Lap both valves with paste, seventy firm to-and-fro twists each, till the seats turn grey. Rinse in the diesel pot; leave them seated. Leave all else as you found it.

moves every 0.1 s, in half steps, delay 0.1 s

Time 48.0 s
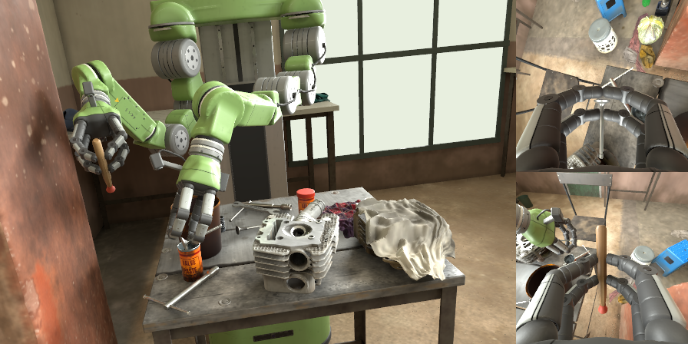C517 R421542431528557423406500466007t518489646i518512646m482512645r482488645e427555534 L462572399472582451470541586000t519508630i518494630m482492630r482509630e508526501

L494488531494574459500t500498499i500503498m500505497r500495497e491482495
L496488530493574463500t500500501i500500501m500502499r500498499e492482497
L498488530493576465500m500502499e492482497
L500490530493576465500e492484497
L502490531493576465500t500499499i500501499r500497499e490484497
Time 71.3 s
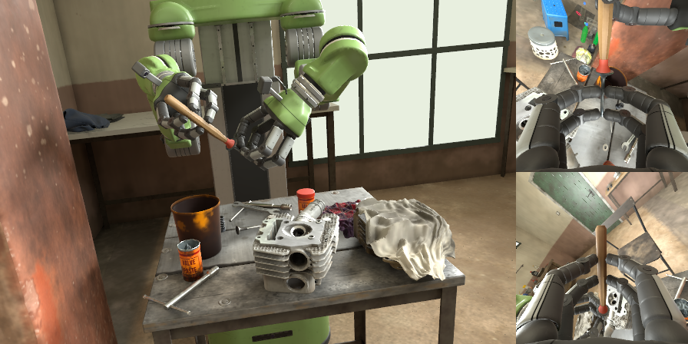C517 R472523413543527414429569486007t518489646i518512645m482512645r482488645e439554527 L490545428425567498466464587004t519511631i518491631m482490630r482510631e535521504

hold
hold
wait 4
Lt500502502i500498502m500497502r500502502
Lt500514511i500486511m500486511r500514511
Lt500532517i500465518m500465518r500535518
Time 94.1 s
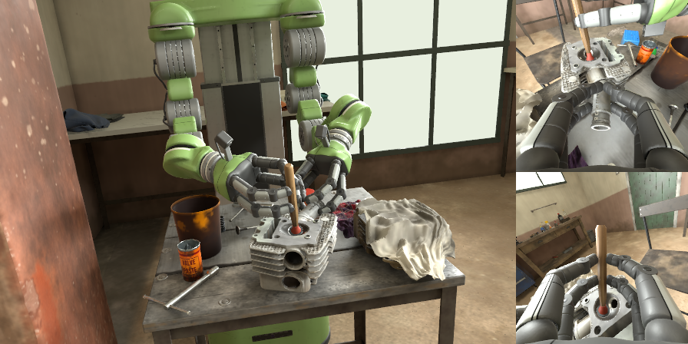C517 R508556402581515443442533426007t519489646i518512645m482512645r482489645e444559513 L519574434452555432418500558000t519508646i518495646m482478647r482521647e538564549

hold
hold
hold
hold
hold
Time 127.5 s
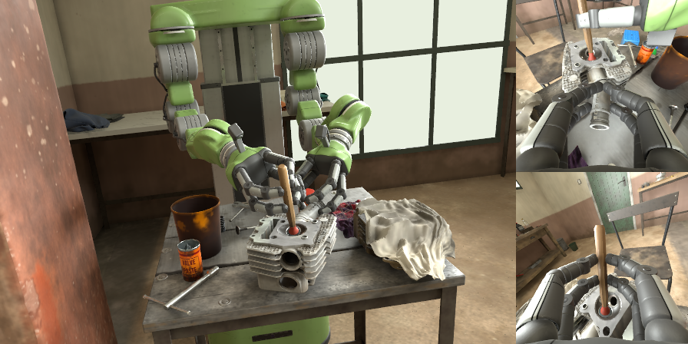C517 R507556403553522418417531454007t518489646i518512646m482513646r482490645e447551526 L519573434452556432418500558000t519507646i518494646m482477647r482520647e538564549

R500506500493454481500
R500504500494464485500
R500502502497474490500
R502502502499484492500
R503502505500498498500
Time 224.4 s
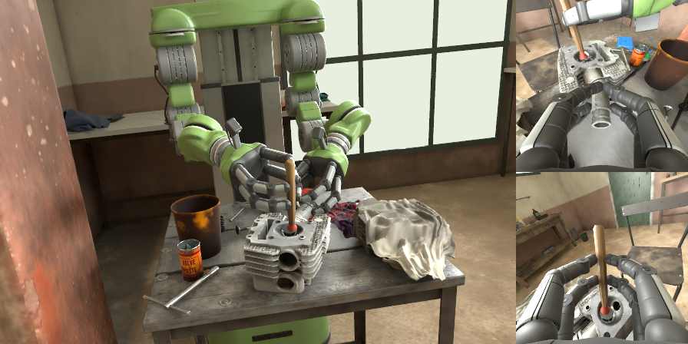C517 R508554401565525429425527440007t518488646i518511645m482513645r482489646e447551520 L516574435447550432421500561000t519508646i518495646m482477646r482520647e537565551

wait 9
Li500504499
hold
hold
hold
Ri500466478r500533480
hold
hold
hold
R499498504500502498500
R497500506499502496500
R495502505
R495504505501502496500
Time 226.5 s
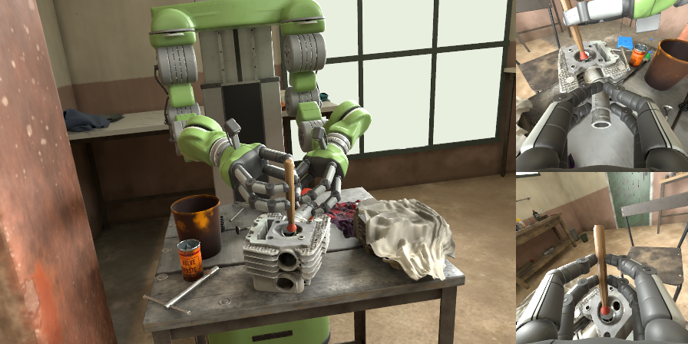C517 R508554401565525428424528441007t518488646i518511645m482513645r482489646e447552520 L516574435447550432421500561000t519508646i518495646m482477646r482520647e537565551

R497504506501502496500
R497504506499502496500
R497504506499502496500
R495504505501502496500
R495502503503502494500
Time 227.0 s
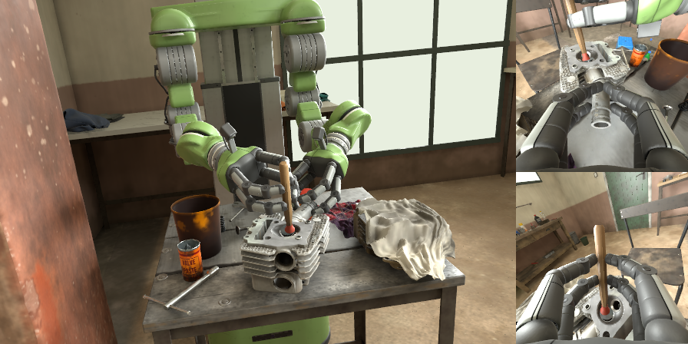C517 R506555402565522427425530441007t518488646i518511645m482513645r482489646e446553522 L516574435447550432421500561000t519508646i518495646m482477646r482520647e537565551

R494498499505502493500
R491500495510504489500
R489500492512504486500
R489502492512504484500
R487502492514506484500
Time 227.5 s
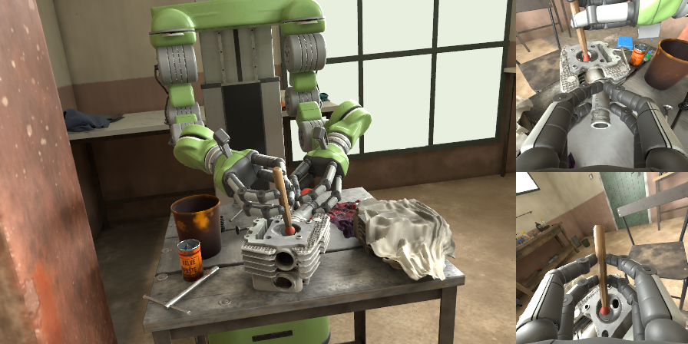C517 R504556401565521427426540446007t518488646i518511645m482513645r482489646e445553522 L516574436447550432421500561000t519508646i518495646m482477646r482520647e538565551

R485504492514506486500
R487502492512504486500
R491494493507502491500
R495486495
R496490497
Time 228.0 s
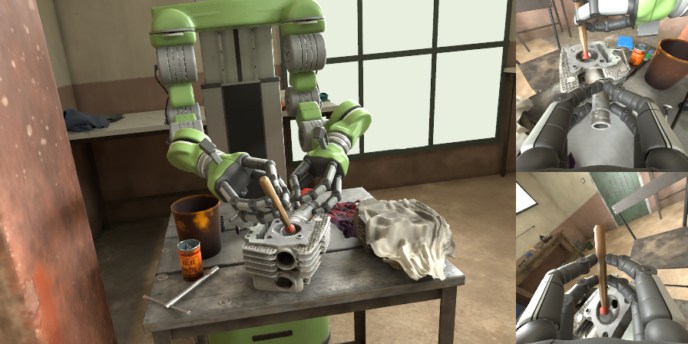C517 R501557399565521427430554454007t518488646i518511645m482512645r482489646e444552520 L516574436447550432421500561000t519508646i518495646m482478646r482520647e538565551

hold
hold
Li500503498
hold
Rr500533479
Li500503499
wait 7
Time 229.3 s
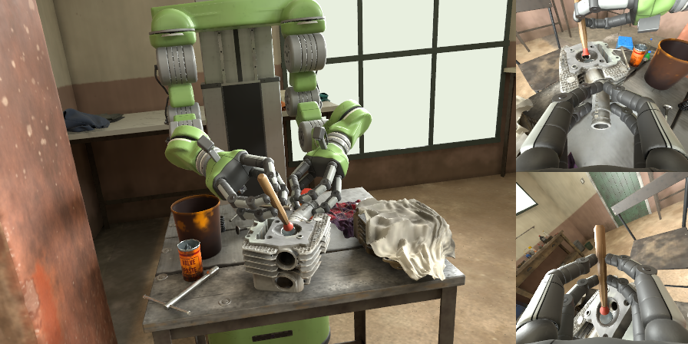C517 R501556398565521427430554454007t518488646i518511645m482512645r482489646e444552519 L516574436447550432421500561000t519508646i518494646m482478646r482520647e538565551

hold
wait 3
R500496502498500502500 L496498501i500504498
R501494504497500504500 L494498501
R503492506495500507500 L492498503
R505492507492500511500 L487498504498498500500i500504499
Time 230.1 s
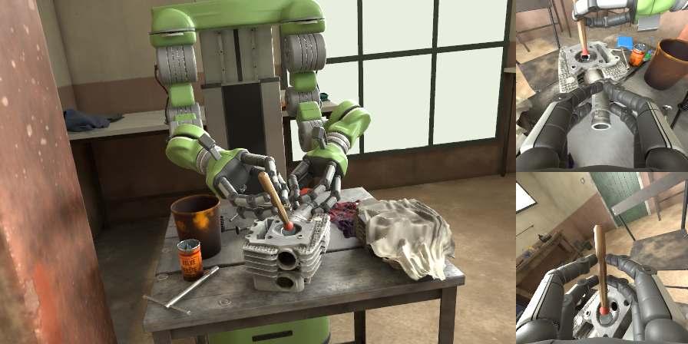C517 R501555398564521426429552453007t518488646i518511645m482512645r482489646e444551519 L516574436447550432421500561000t519508646i518495646m482477646r482520647e537565551

R507490509490498515500 L485498504
R509488509488498516500 L483498504500496500500
R509488509488498516500 L481500503500496500500
R507488509490498517500 L481500505
R505488509490500515500 L483500506500498500500
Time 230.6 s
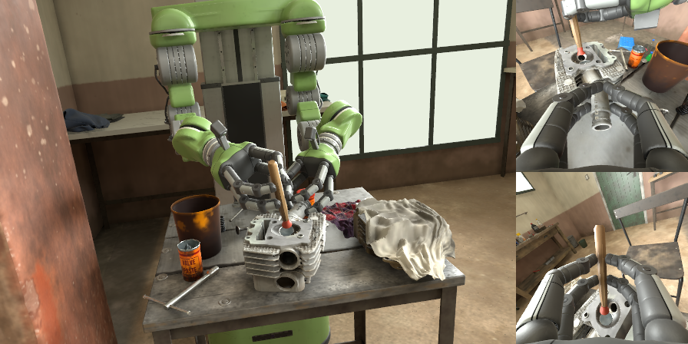C517 R503552400562523425423536447007t518488646i518511645m482512645r482489646e445551521 L512574437449550430419500559000t519508646i518495646m482477646r482519646e536566553

R505492507492500513500 L485500504500496500500
R503492505495500509500 L490500503
R501494504495500505500r500534478 L492500503
hold
R500498502
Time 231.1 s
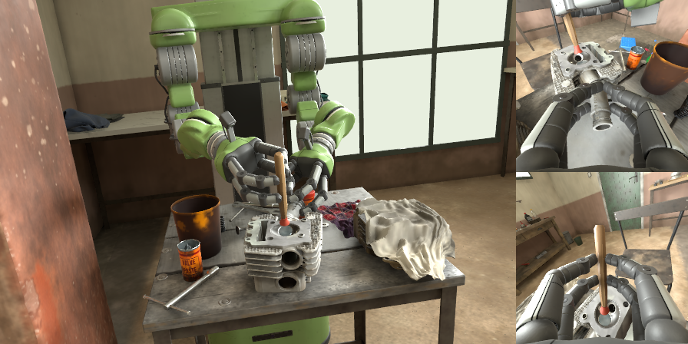C517 R504551401560524424420526445007t518488646i518511645m482512645r482489646e446551522 L510574437450550429418500557000t519508646i518495646m482476646r482519647e535566555

hold
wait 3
L500498502i500503498
Re501506496 Le501506496
R500496502e501510496 Le501510496
Re501514494 Le499516492
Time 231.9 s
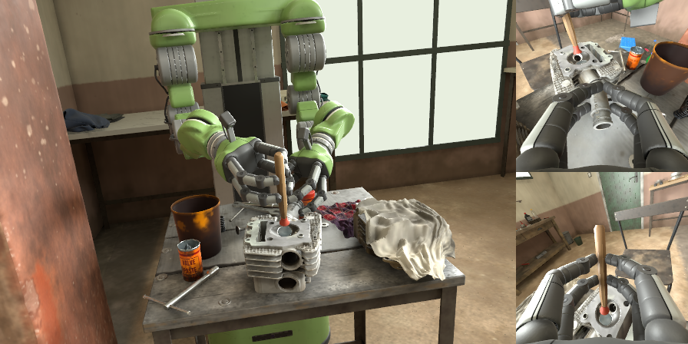C517 R504551401560524424420526445007t518488646i518511645m482512645r482489646e446551522 L509574437450550429418500558000t519508646i518495646m482476646r482520647e535567555

Re503516492 L500496502e499520490
Re503518492 Le499520490
Re503514494 Le499516492
Re503510494 Le499514494
Re503510494 Le499512494
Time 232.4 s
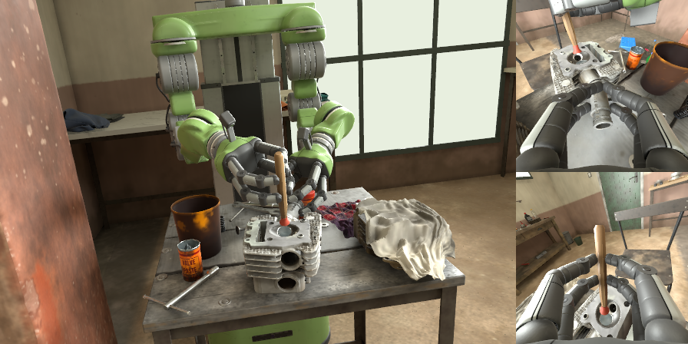C517 R504551401560524424420526445007t518488646i518511645m482512645r482489646e447555521 L509574437450550429418500558000t519508646i518495646m482476646r482520647e536571553

Re503508494 L500498502e499510494
R500500502e501506496 L500498502e501508496
Re501504496 Le501506496
Re501504496 Le501504496
Re501504496 Le501504496
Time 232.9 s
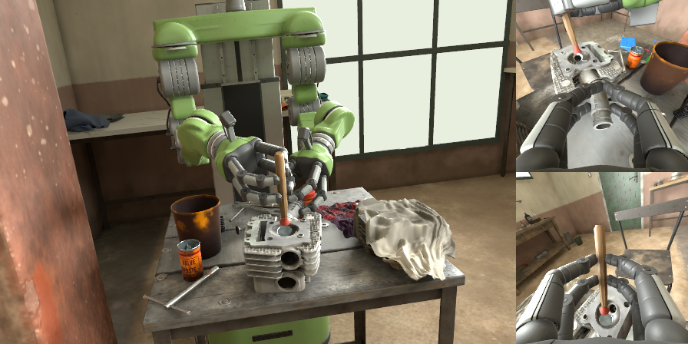C517 R504551401560524424420526445007t518488646i518511645m482512645r482489646e447558521 L510574437450550429418500558000t519508646i518495646m482477646r482520647e536574552

Re501504496 Le499504496
Re501504496 Le499504496
Re501502496 Le498504498
Le501510494
L498500500
